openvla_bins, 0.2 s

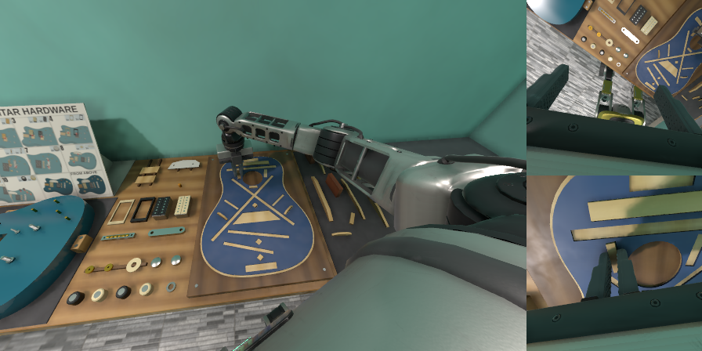R -91 -11 643, 0 69 72, 97 -18 17, 10. L -351 -146 133, 0 69 72, 86 -37 35, 110. Base. Head -31 46. Camera 493, 0 -69 -72

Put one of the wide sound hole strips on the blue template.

128 128 127 128 127 129 0 128 128 128 128 128 128 255 128 128 128 128 128
